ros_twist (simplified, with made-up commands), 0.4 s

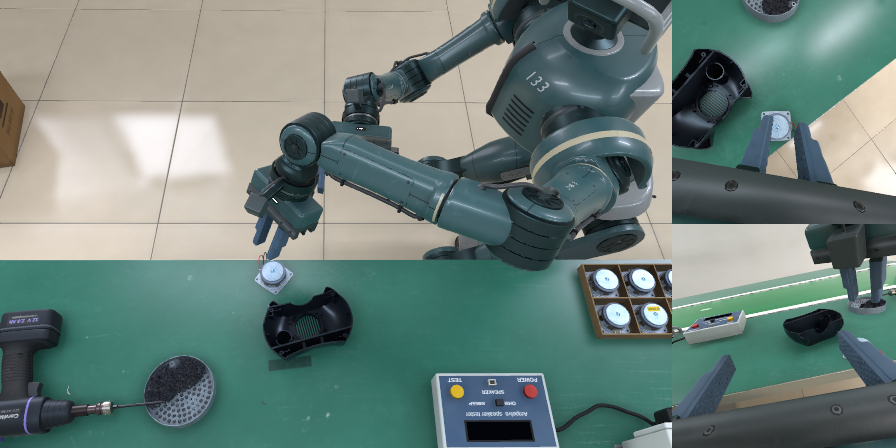R 438 221 117, 8 99 -12, 100 -8 6, 110. L 583 335 124, 34 28 -90, 66 -75 1, 24. Camera 487 722 837, -2 -51 -86, -100 1 1

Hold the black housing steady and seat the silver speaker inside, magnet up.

right_twist: {linear: {x: 0.000, y: 0.000, z: 0.000}, angular: {x: 0.00, y: 0.00, z: 0.00}}
right_gripper: {position: 0.110}
left_twist: {linear: {x: -0.006, y: -0.001, z: -0.063}, angular: {x: 0.00, y: 0.00, z: -0.14}}
left_gripper: {position: 0.064}
